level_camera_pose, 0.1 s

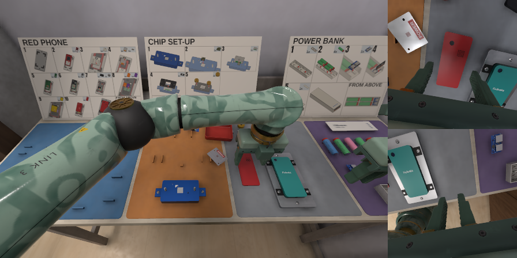R 377 338 158, 0 100 0, 100 0 1, 21. L 168 409 243, 0 100 0, 100 0 0, 68. Base. Head 0 48. Camera 452, 0 74 67, 100 0 0
R594584289500600500600500501021 L542602311500600500600500500068 B500500500 E500500

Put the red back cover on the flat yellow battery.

L542607311501600500600499501060
